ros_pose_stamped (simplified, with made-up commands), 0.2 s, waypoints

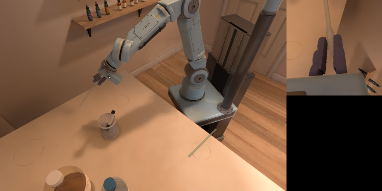R 611 61 229, 69 -17 -70, 63 -33 70, 12. Base. Camera 556 674 718, -16 -67 -72, -95 30 -6
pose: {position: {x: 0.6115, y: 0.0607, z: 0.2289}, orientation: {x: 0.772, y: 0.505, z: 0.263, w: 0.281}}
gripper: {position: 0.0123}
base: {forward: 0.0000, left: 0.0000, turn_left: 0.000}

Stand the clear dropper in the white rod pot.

pose: {position: {x: 0.6124, y: 0.0743, z: 0.2409}, orientation: {x: 0.684, y: 0.620, z: 0.230, w: 0.306}}
gripper: {position: 0.0095}
base: {forward: 0.0000, left: 0.0002, turn_left: 0.000}
